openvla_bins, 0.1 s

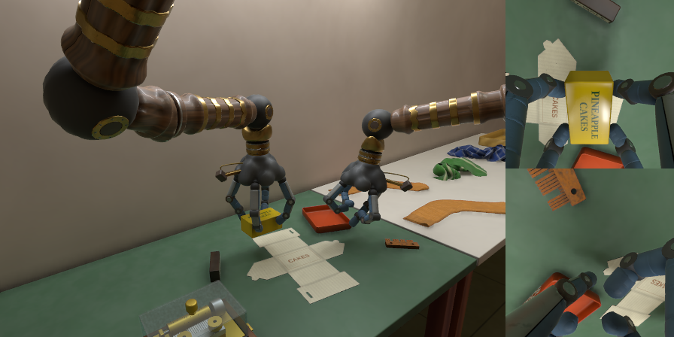R 290 152 908, -15 95 27, -98 -10 -19, 14, tips 0 0 179, 35 0 132, 0 34 132, -34 0 132. L 24 131 844, 6 95 31, -98 -1 22, 78, tips 0 49 178, 49 -2 178, 3 -48 178, -48 2 177. Base. Camera 496, -5 -95 -31

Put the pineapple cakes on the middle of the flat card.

128 128 128 128 128 128 19 128 128 128 128 128 128 128 128 128 128 128 128 145 132 124 129 134 130 82 128 128 128 128 128 128 128 128 128 128 127 128 128 128 128
